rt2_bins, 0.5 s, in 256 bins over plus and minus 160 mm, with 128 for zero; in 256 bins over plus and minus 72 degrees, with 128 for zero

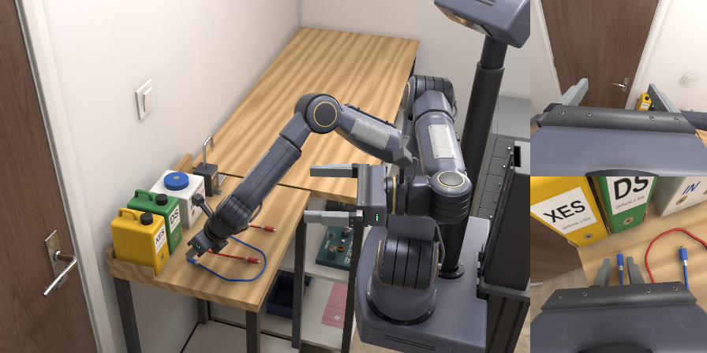R 595 104 55, 57 -16 -81, -28 -96 0, 30. L 230 356 496, 98 17 -7, 17 -98 9, 110. Base. Camera 45 1180 1103, 26 -78 -56, -95 -32 0

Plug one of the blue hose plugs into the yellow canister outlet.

0 135 125 102 128 128 128 186 128 128 128 128 128 128 0 128 128 128
